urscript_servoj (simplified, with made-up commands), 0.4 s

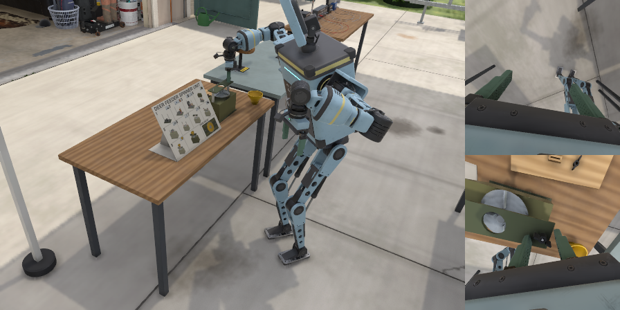R joints 91 111 -82 119 -89 79 29, 259 -559 206, 0 0 -100, -35 -94 0, 44. L joints 138 82 -95 107 -79 111 -154, 380 476 381, 0 0 -100, 0 -100 0, 110. Torso joints 463. Base. Camera 1042 1535 1134, -31 -77 -55, -94 34 5
right: servoj([1.5832, 1.9388, -1.4343, 2.0794, -1.5522, 1.3725, 0.5065])
right: rq_move(154)
left: servoj([2.4055, 1.4289, -1.6661, 1.8603, -1.3817, 1.9347, -2.6812])
left: rq_move(0)
set_torso([0.463])
set_base([0.000, 0.000, 0.0000])

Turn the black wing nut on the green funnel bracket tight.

right: servoj([1.5782, 1.9407, -1.4268, 2.0758, -1.5422, 1.3721, -0.4037])
left: servoj([2.4068, 1.4288, -1.6652, 1.8603, -1.3812, 1.9358, -2.6809])
set_base([0.000, 0.000, 0.0001])
